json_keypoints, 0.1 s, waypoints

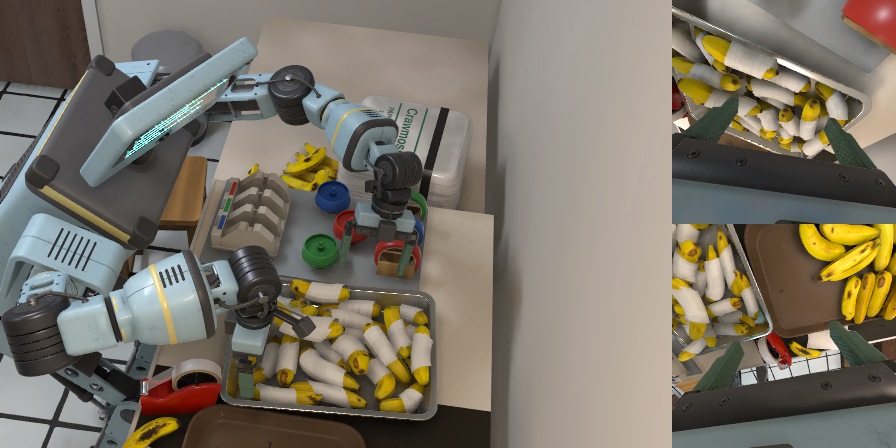R 466 -367 1030, 0 0 -100, 0 -100 0, 110. L 621 -11 905, -12 -35 -93, 96 19 -19, 110. Base. Camera 670 -1220 2263, -7 69 -72, 99 16 5
{"right": {"points": [465.9, -366.8, 1149.6, 465.9, -301.8, 1029.5, 465.9, -431.8, 1029.6]}, "left": {"points": [635.7, 30.5, 1016.3, 683.8, 1.0, 892.1, 558.7, -23.5, 917.4]}, "base": [0.0, 0.0, 0.000]}

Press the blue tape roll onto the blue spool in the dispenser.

{"right": {"points": [465.8, -366.8, 1149.7, 465.9, -301.8, 1029.7, 465.9, -431.8, 1029.7]}, "left": {"points": [643.2, 50.3, 1020.3, 699.1, 43.9, 895.9, 570.6, 27.5, 907.0]}, "base": [-0.3, 0.1, 0.000]}
